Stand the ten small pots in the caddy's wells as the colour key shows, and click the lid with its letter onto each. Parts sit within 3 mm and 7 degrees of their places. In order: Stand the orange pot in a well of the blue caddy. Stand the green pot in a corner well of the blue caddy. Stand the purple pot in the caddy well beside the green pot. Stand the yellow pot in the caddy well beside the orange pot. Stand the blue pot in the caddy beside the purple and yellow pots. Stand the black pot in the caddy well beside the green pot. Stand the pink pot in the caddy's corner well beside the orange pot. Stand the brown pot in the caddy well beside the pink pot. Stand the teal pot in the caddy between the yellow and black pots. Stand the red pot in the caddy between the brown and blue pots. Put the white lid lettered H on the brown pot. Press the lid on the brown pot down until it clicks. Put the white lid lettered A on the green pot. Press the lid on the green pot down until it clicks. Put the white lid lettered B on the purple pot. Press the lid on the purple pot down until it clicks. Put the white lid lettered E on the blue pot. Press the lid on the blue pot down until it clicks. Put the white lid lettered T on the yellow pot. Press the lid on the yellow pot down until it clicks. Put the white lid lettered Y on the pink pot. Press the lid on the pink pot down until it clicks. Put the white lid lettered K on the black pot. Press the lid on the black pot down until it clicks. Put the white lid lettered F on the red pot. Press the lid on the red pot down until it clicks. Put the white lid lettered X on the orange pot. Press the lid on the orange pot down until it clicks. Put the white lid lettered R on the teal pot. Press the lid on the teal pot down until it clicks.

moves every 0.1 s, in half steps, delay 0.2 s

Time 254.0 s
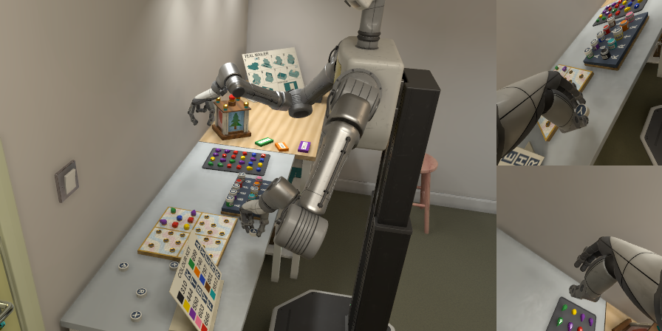C528 R462687686499600500402499518039t514523634i525578635m507578636r489544571e563671709 L517732564500600500575500433023t515469634i526430635m507430635r489455562e539659465

L507484608500512500500t500484495e448544598
L507484610500512500500t500484495e452538602
L507484610502512500500t500484496e457530604
L507484608502512502500t500484496e459524604
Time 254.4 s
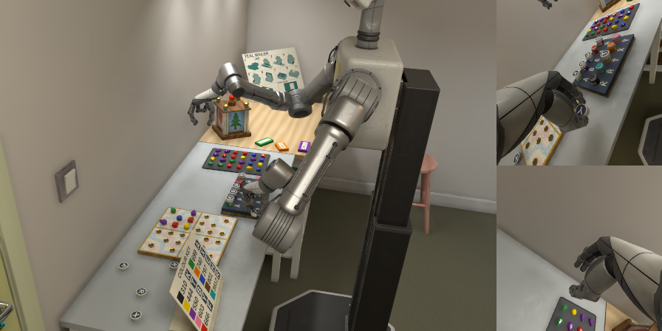C528 R462687686500600500402500518039t514523634i525578635m507578636r489544571e563672709 L518728591500600499568499427023t515469634i526430635m507430635r489453560e528670485

L507484606500512502500t500484496e463518606
L507482608500512500500t500484496e467512608
L505482608502512500500t500484495e471504607
L505484608502512500500t500484495e475498605
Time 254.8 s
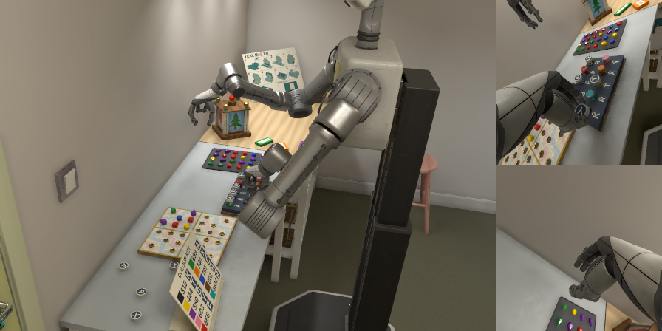C528 R462687686500600500402500518039t514523634i525578635m507578636r489544571e563672709 L519725612500600499562500422023t515469634i526430635m507430635r489453560e519676508

L507484606502510500500t500484495e481494605
L507488604502510500500t500484496e488492601
L506492600502510502500t499484496e494492596
L506498586t499484496e502492582
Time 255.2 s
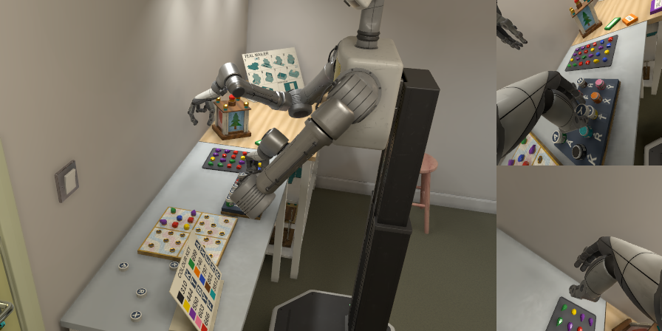C528 R462687686500600500402500518039t514523634i525578635m507578636r489544571e563671709 L520722636500600499555499416023t515469634i526430635m507430635r489453560e514676531

L505506566502502500500t499484495m500508497
L504508542t499484495
L501506522t499484495
L500502508t499484496
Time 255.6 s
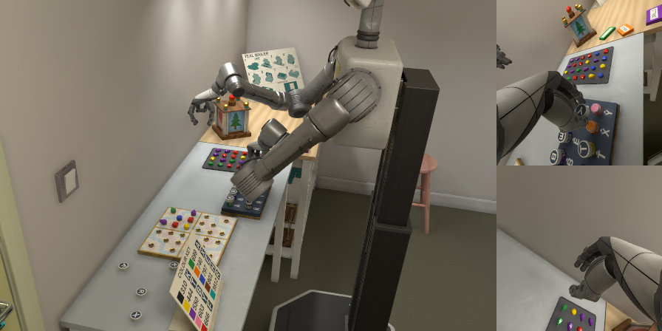C528 R462687686499600500402500518039t514523634i525578635m507578636r489544571e563671709 L521722656500600499550499413023t515469634i526430635m507430635r489453560e514675550

Lt499484496
L500500498t499484496
Lt499484495
Lt499484495
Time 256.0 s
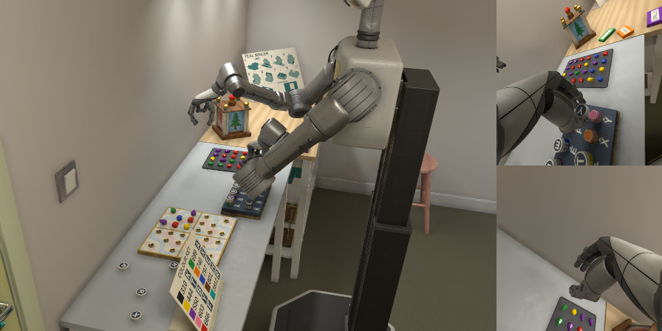C528 R462687686499600500402500518039t514523634i525578635m507578636r489544571e563671709 L521723661500600500550499413023t515470634i526430635m507430635r489453560e515675553

L502498498t499484495
Lt499484496
Lt499484496
Lt499484496
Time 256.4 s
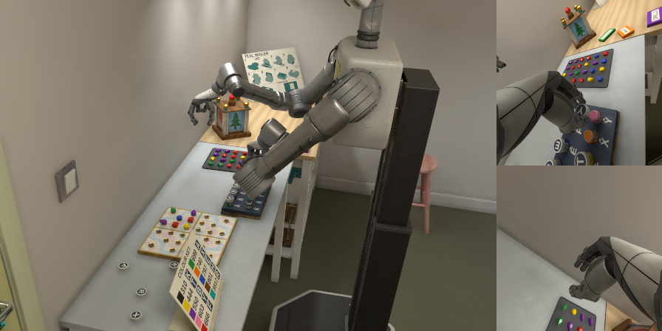C528 R462687686499600500402499518039t514523634i525578635m507578636r489544571e563671709 L521723661500600500550500413023t515469634i526430635m507430635r489453560e515675553

Lt499484495
L502498496t498484495
Lt498484495
Lt498484496
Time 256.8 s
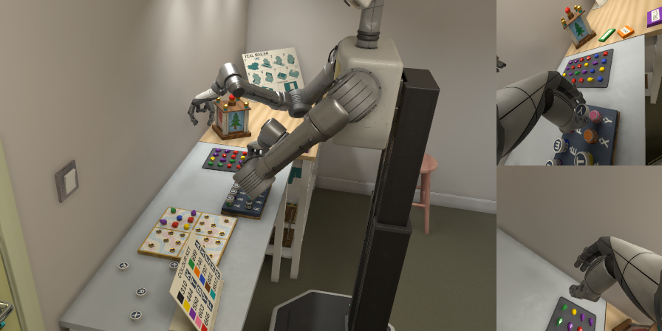C528 R462687686499600500402500518039t514523634i525578635m507578636r489544571e563671709 L521723661500600500550500413023t515470634i526430635m507430635r489453560e515675553

Lt498484496
Lt498484496
Lt498484495
L504508498t498484495
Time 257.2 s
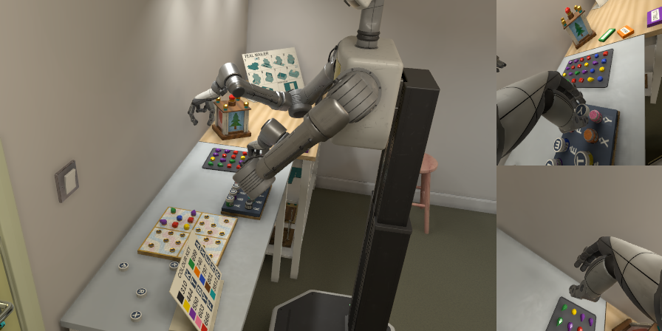C528 R462687686499600500402500518039t514523634i525578635m507578636r489544571e563671709 L521723661500600500550500413023t515470634i526430635m507430635r489453560e515675552

L508524502t498484495
L508536504t498484495
L506538502t498484496
L506532500t498484496
